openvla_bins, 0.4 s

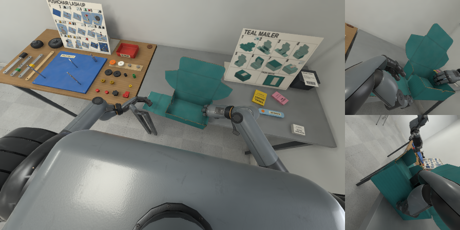R 207 -3 678, -3 6 100, -96 -26 -1, 4, tips 17 36 123, 24 57 124, 6 57 124, -13 57 121. L -139 -38 646, 90 38 21, -29 89 -36, 49, tips 17 -14 123, 26 -79 124, 6 -79 124, -15 -79 121. Base. Head 12 66. Camera 1455, 0 -41 -91

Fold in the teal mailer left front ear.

129 125 128 128 122 117 0 127 125 129 128 129 128 128 129 129 128 128 128 113 125 124 128 128 128 129 128 128 128 128 128 128 128 128 128 128 128 128 128 128 128 128 128
